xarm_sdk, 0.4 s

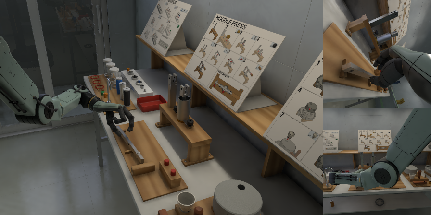R 493 302 67, 21 -64 -74, 86 -24 45, 34, tips 20 30 149, 31 83 150, 8 83 150, -13 48 80. Camera 280 -692 746, 32 81 -49, 94 -35 2
arm.set_servo_cartesian([493.1, 302.2, 67.4, 148.5, 30.2, 57.2])
arm.set_gripper_position(252)
arm.move_thumb(19.7, 29.6, 148.5)
arm.move_index(31.1, 82.7, 149.8)
arm.move_middle(8.0, 82.9, 150.0)
arm.move_ring(-13.3, 48.2, 79.7)

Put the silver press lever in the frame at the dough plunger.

arm.set_servo_cartesian([494.1, 298.2, 67.9, 158.5, 21.7, 68.6])
arm.set_gripper_position(227)
arm.move_thumb(19.7, 32.6, 148.5)
arm.move_index(31.1, 79.7, 149.8)
arm.move_middle(7.8, 80.1, 150.2)
arm.move_ring(-13.3, 48.8, 79.4)
